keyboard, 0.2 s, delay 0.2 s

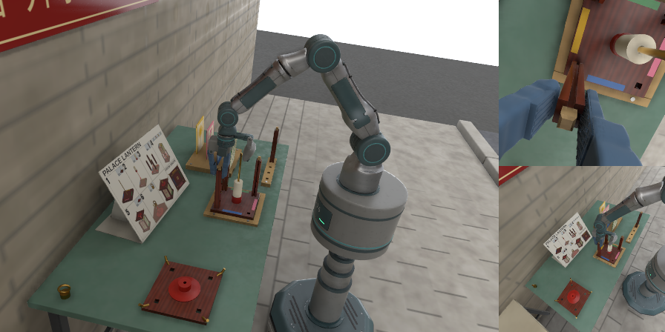R -18 795 1250, -1 100 0, 98 0 -18, 23. Base. Camera 985, 6 51 86, 99 -11 0

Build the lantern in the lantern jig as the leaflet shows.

> z11
